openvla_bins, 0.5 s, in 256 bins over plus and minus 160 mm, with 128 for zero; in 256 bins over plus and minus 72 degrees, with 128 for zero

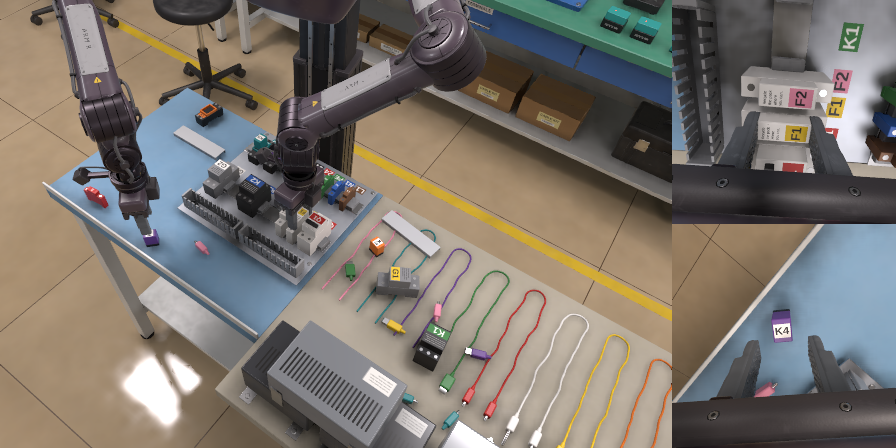R -404 -9 1155, -5 61 79, -19 -79 59, 43. L -79 -16 1190, -4 60 80, 58 -63 51, 43. Base. Camera 1813, 4 -60 -80

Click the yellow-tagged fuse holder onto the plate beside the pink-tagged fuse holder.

128 130 128 128 128 128 99 127 123 116 128 128 128 76 128 128 128
